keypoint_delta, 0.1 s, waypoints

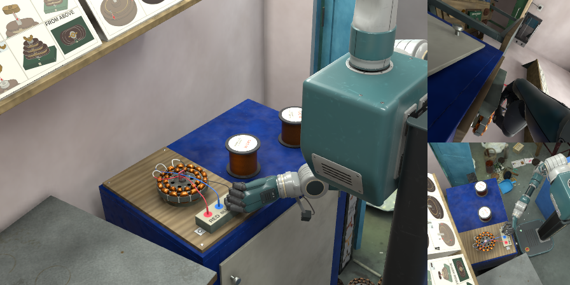R -13 929 1124, -79 22 58, -59 0 -81, 0, tips 17 40 107, 19 54 109, 6 45 63, -10 44 55, -22 42 51. Base. Camera 969, -3 56 83, 100 5 0

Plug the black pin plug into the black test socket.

R502507500500500500500500500t504519487i504482487m500500500r500500500l501500500 B500500500
